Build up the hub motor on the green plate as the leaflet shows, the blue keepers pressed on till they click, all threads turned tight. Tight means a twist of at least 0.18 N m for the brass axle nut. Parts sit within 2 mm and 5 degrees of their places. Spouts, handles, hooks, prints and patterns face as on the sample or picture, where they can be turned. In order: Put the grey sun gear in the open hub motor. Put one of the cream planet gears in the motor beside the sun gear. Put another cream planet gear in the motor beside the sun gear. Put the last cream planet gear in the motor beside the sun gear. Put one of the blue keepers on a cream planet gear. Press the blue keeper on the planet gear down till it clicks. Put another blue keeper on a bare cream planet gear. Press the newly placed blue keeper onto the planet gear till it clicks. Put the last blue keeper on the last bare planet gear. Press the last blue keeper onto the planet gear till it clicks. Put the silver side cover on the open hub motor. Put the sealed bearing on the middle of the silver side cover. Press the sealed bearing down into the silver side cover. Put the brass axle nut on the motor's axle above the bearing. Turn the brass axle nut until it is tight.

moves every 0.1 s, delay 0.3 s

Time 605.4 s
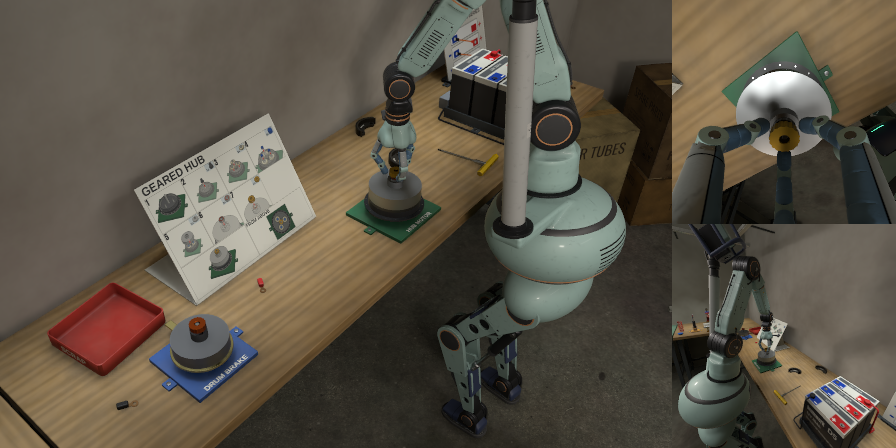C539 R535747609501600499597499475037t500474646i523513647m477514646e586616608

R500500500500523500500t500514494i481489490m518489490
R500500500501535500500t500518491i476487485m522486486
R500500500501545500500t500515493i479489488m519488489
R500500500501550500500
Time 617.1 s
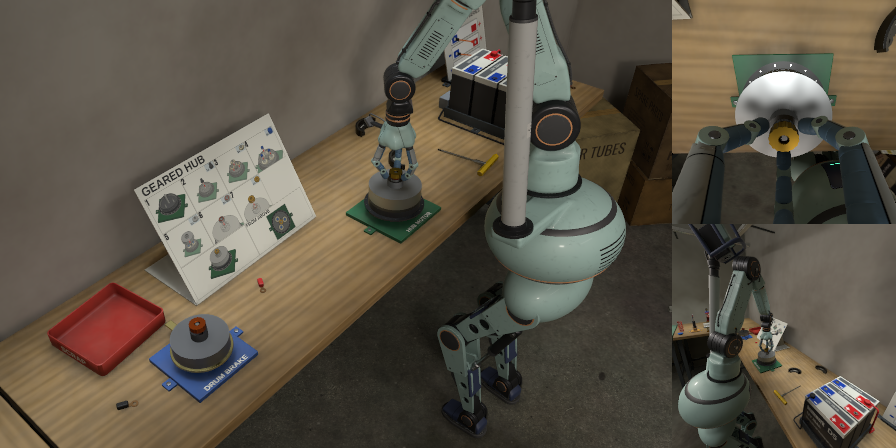C539 R535748609501600499592499540038t500472646i523513646m476513647e586616609

R500500500499448500500
R500500500499449501500
R500500500499448501500
R500500500499449500500
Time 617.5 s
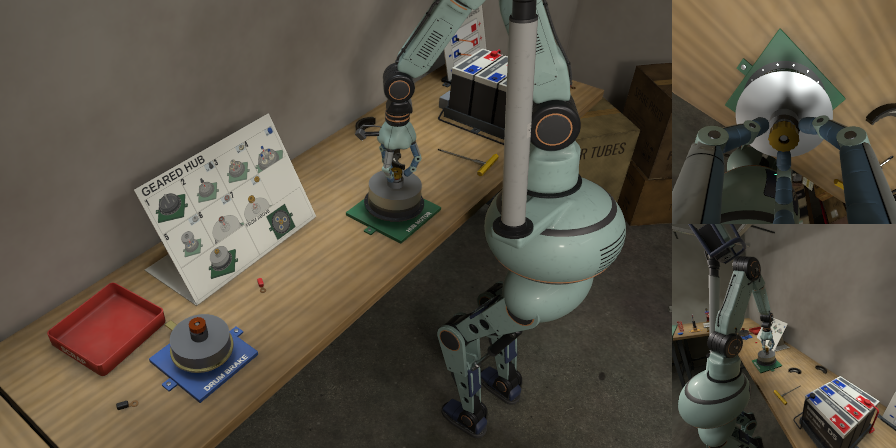C539 R535748609501600499547500588040t500472646i524514646m475514647e586616609

R500500500499448500500
R500500500499449500500
R500500500499449501500
R500500500499449501500
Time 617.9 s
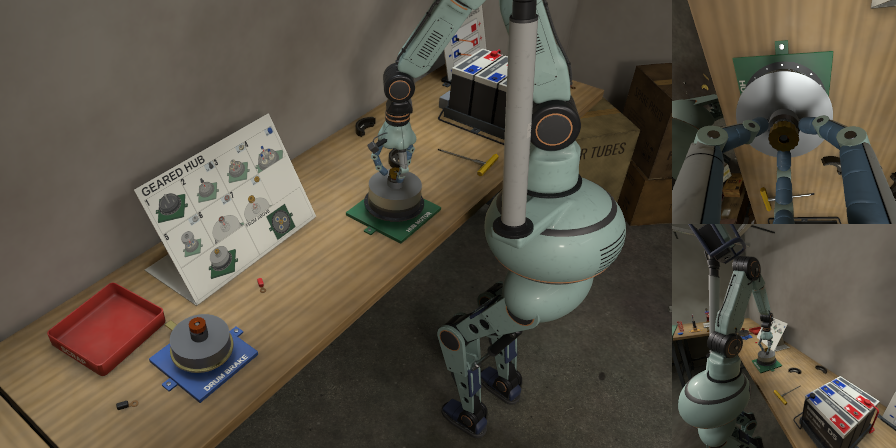C539 R535748609501600499462501592040t500471646i524514646m475514647e586616609

R500500500499449500500
R500500500499448500500
R500500500499448500500
R500500500500449501500
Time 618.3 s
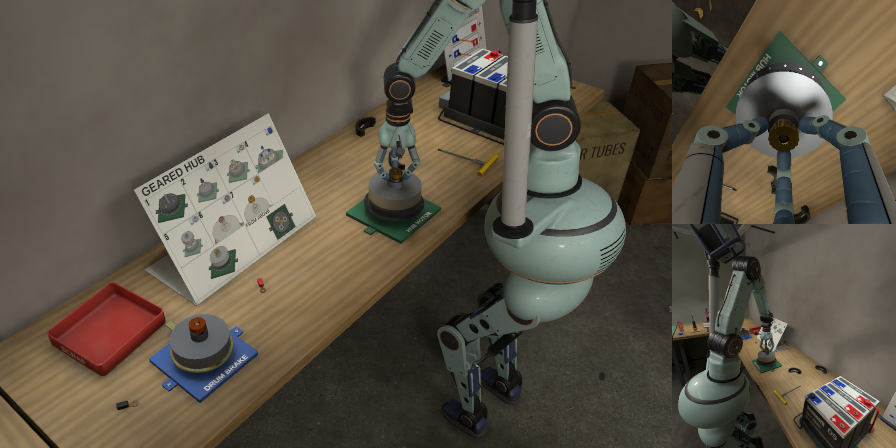C539 R535748609501600499408501539040t500471646i524514646m475514647e586616609

R500500500499448501500
R500500500499449500500
R500500500500449500500
R500500500499448500500
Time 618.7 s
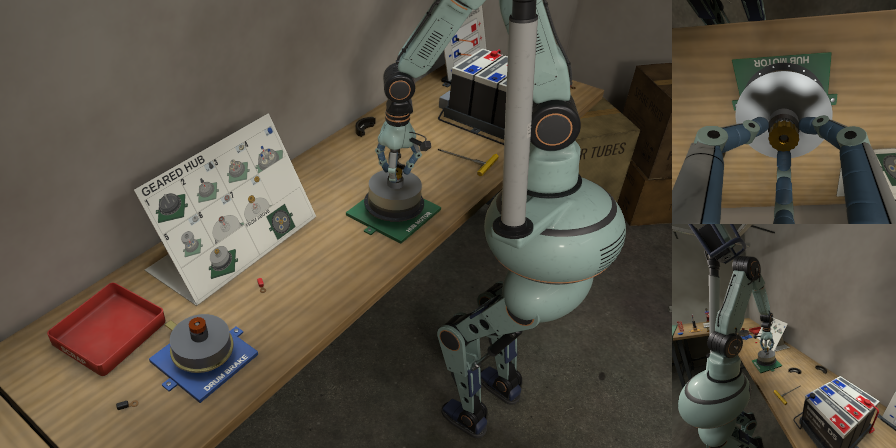C539 R535748609501600499404501471040t500471646i524514646m475514647e586616609

R500500500499449500500
R500500500499448501500
R500500500499449501500
R500500500499449500500
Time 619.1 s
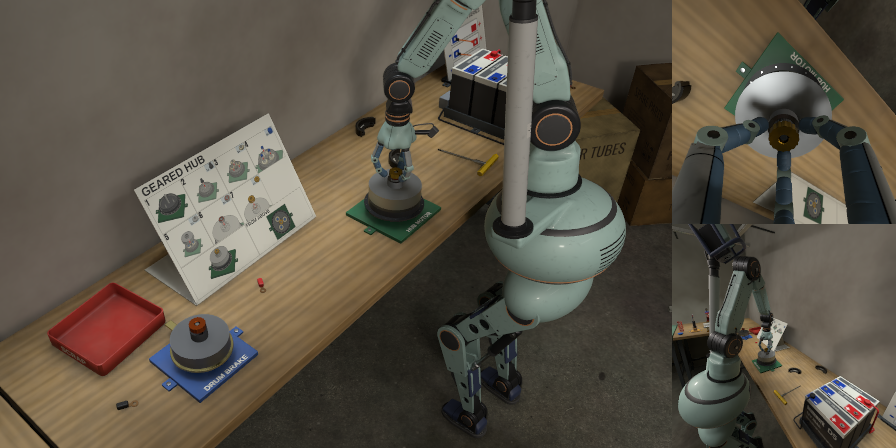C539 R535748609501600499461500408041t500471646i524514646m475514647e586616609

R500500500500449500500
R500500500499449501500
R500500500499449501500
R500500500499450500500
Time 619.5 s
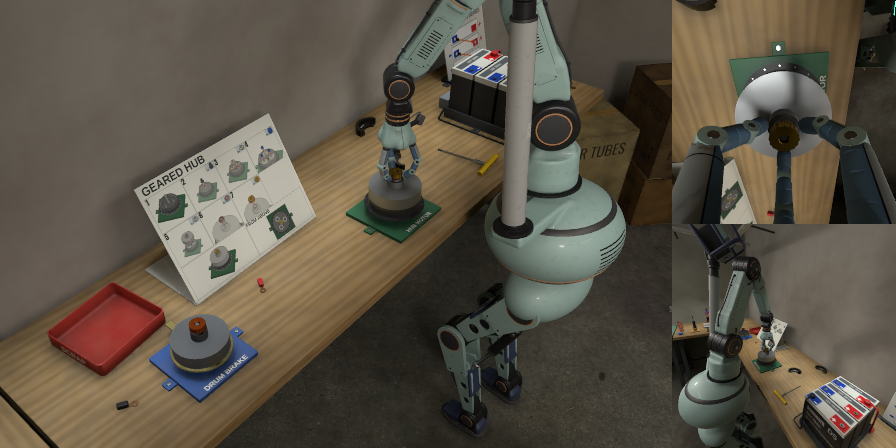C539 R535748609502600499537499407041t500471646i524514646m475514647e586616609

R500500500500459500500
R500500500500471500500
R500500500499484500500
hold
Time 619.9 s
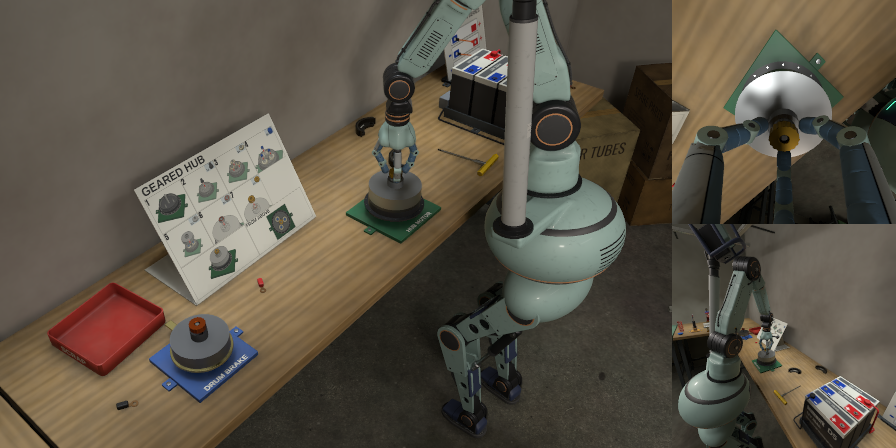C539 R535748609501600499587498451041t500471646i524514646m475514647e586616609

hold
hold
R500500500501501500500t500505500i496498500m505497500
R500500500501502500500
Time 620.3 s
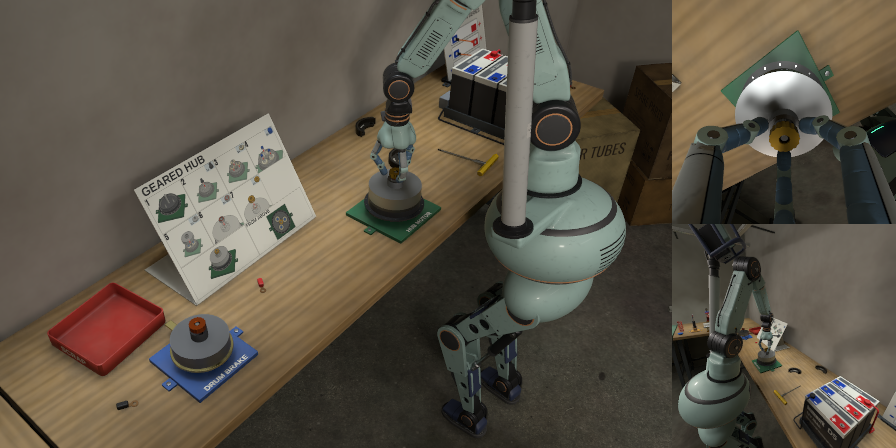C539 R535748609502600499597498477041t500471646i524514646m475514647e586616609

R500500500500502500500t500505500i496498500
R500500500500504500500t500505500i496498500m504498500
R500500500500513500500t500506498i492496497m509495496
R500500500500524500500t500512495i484491492m517490491
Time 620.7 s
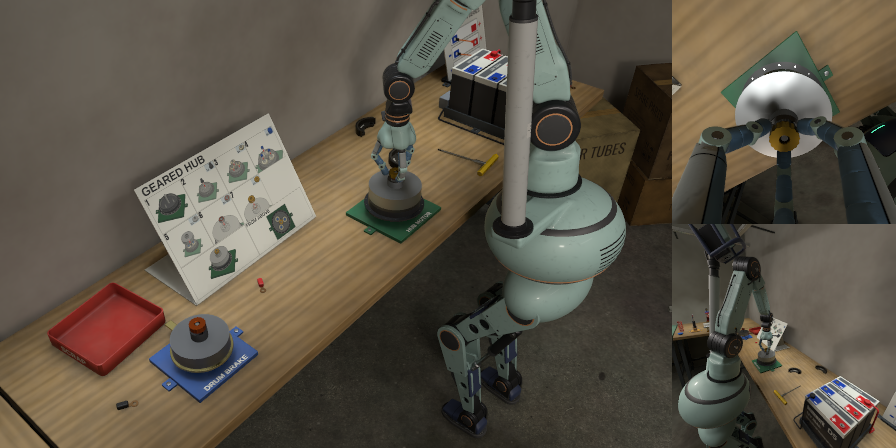C539 R535748609502600500597498475033t500476646i521512646m479512647e586616609

R500500500501537500500t500513493i482490490m518488489
R500500500501548500500t500511494i484491491m516490491
R500500500501552500500t500512494i483491491m516489491
R500499500501553500500t500515493i479490489m520487489
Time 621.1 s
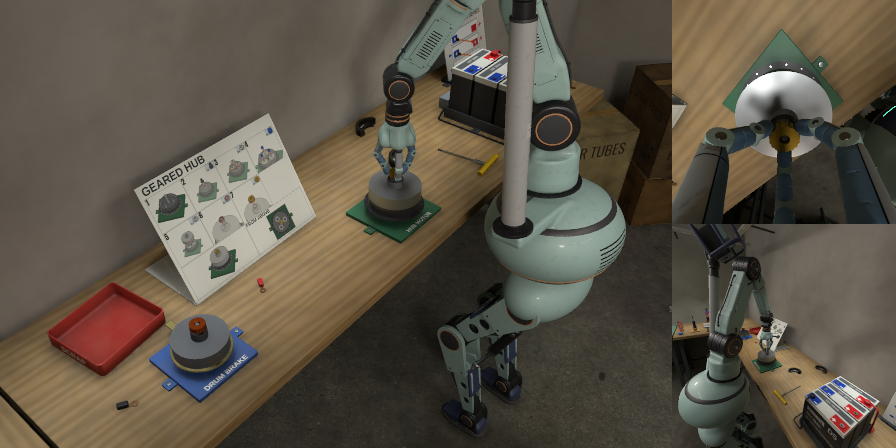C539 R535748609501600499587498450028t500479646i520511646m481512646e586616609

R500499500501554500500t500519490i474487484m525484484
R500500500501554499500t500520490
R500499500500553499500
R500499500501553500500
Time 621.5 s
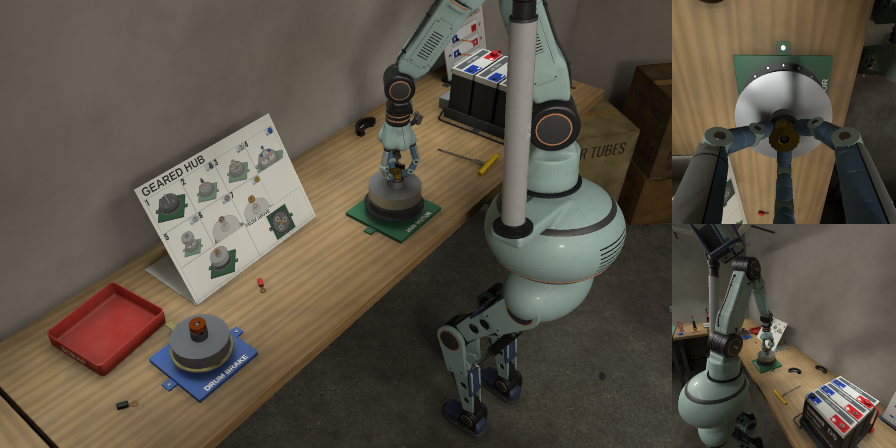C539 R535748609501600499526499403027t500478645i519510646m482511646e586616609

R500499500501553500500
R500499500501554500500
R500499500501554499500
R500499500501554499500
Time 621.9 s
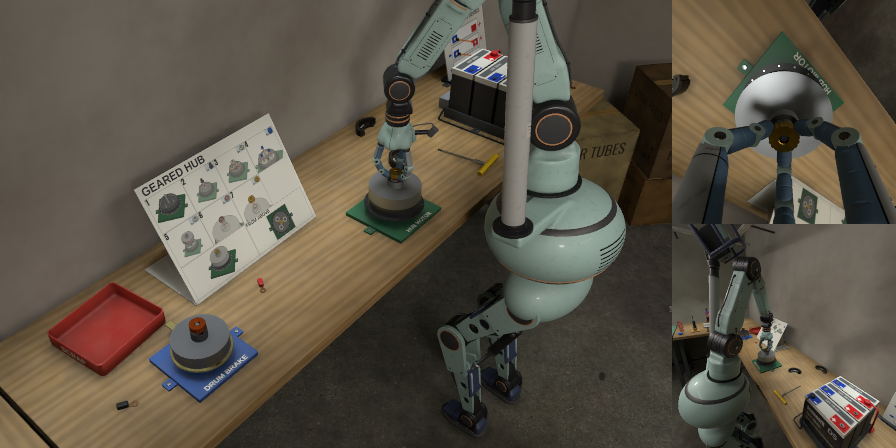C539 R535748609501600499448500415027t500479645i519510645m482511646e585616609

R500499500501553500500
R500499500501553500500
R500499500500553500500
R500499500500554499500
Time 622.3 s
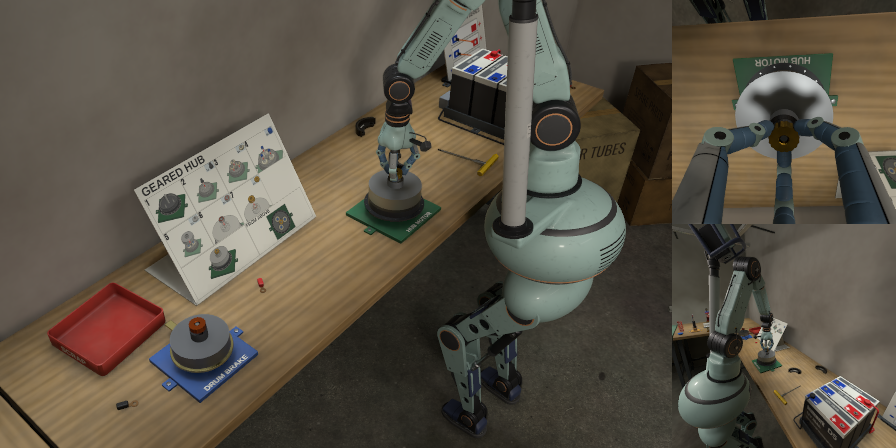C539 R535748609501600499402501480027t500478645i519510645m482511646e585616609

R500499500501554499500
R500499500501553499500
R500499500501553500500
R500499500501551500500
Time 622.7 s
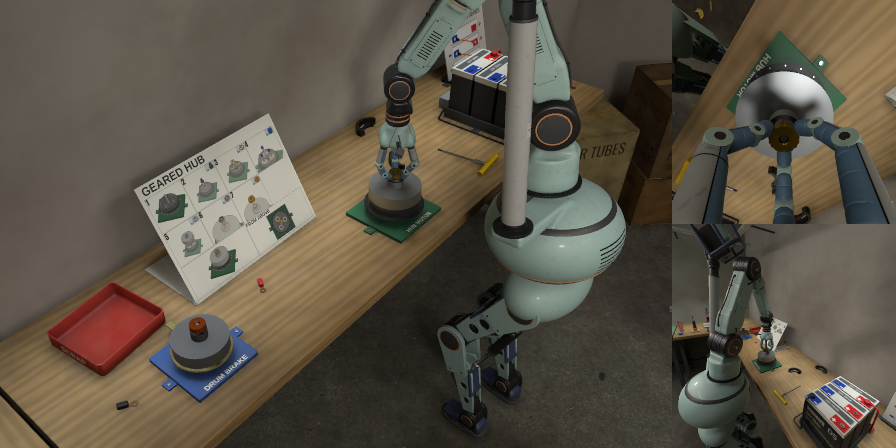C539 R535748609501600499418502557027t500478645i519510645m482511646e585616609

R500499500501542500500
R500499500500530500500
R500499500500516500500
hold
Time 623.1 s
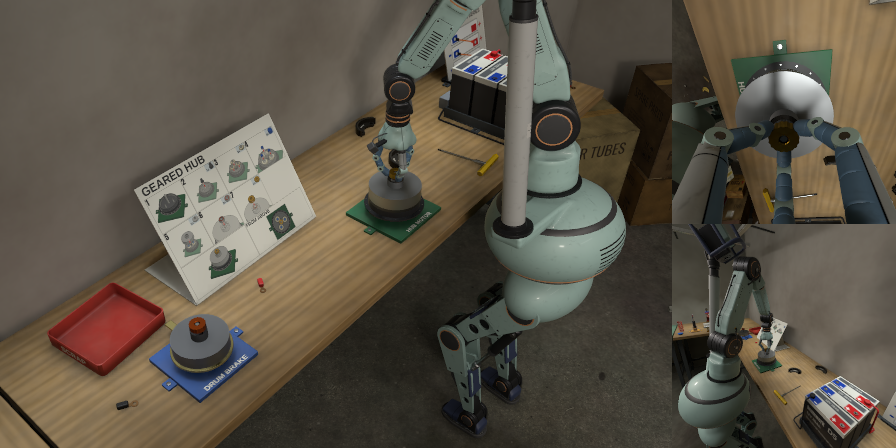C539 R535748609501600499481501598027t500478645i519510645m482511646e585616609

Ri474488485m524484484
hold
hold
hold
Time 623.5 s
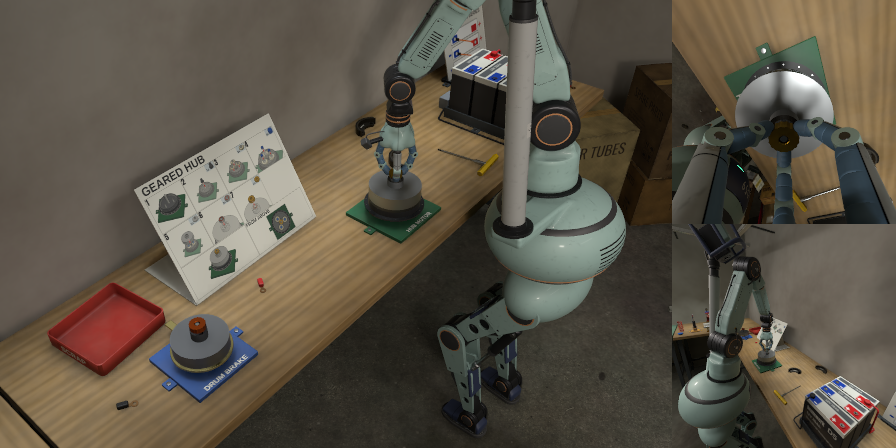C539 R535748609501600499502501600027t500479645i519510645m482511646e586616609

hold
R500498500
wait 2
R500498500500507500500
R500499500500514500500
R500499500500516500500
R500498500500516499500
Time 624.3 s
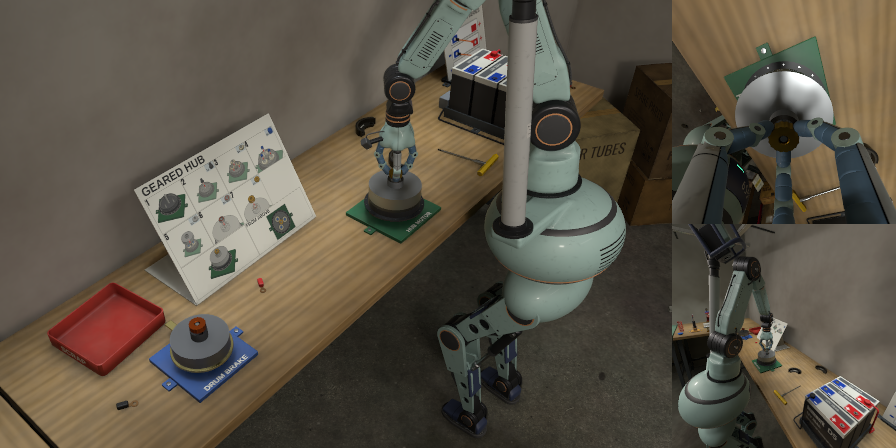C539 R535748609501600499501501600027t500478645i518510645m481510646e586616609

R500498500500516499500
R500499500500516500500
R500499500500516500500
R500498500501516500500
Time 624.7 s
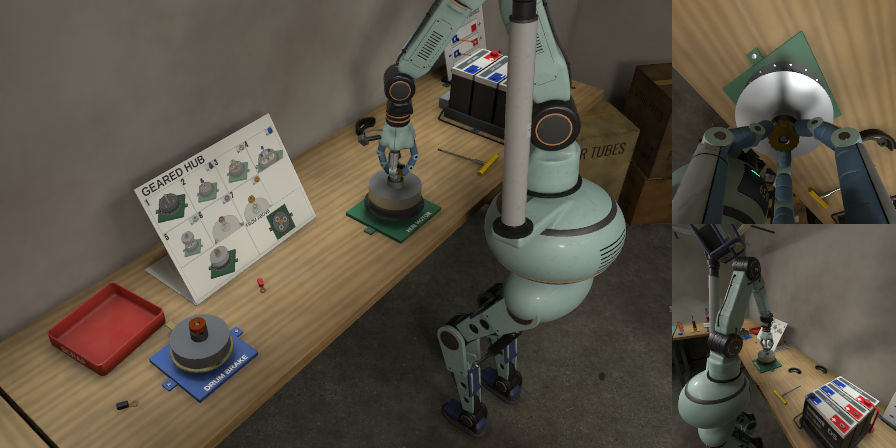C539 R535748609501600499524501597026t500478645i519510645m482511646e585616609

R500498500501516500500
R500499500500515500500i473490485m523482484
R499499500500511500500
R499498500500508500500i472491484m522481484
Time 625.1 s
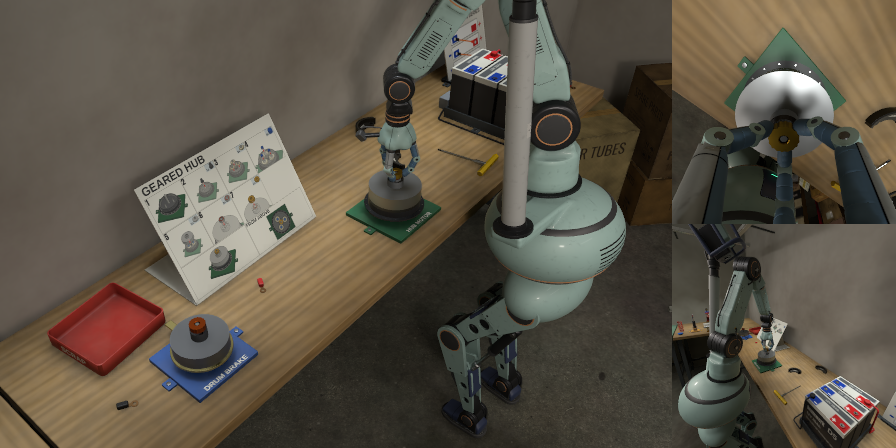C539 R535748609501600499544500590026t500478645i519509645m482511646e585616609

R500498500500506500500
R500499500500506500500
R500499500500506500500i472492484m521480484
R500498500500506500500
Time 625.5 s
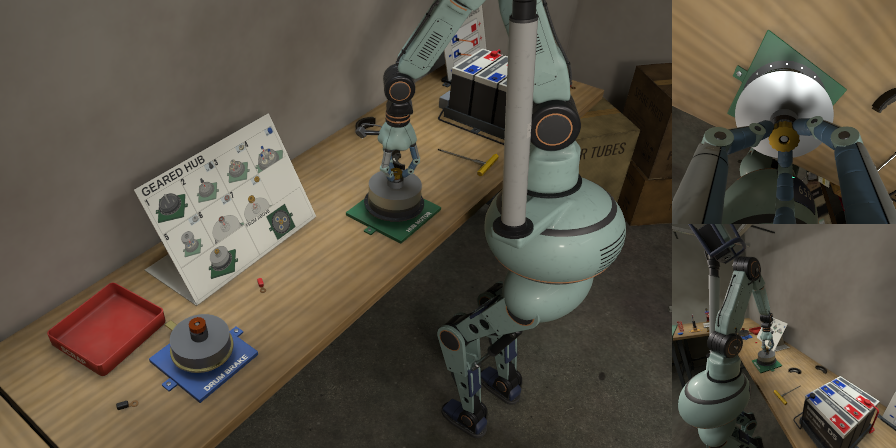C539 R535748609501600499560500580026t500479645i520509645m483512646e585616609

R500500500500500500500i471493484m520478484
hold
Ri471494485
hold
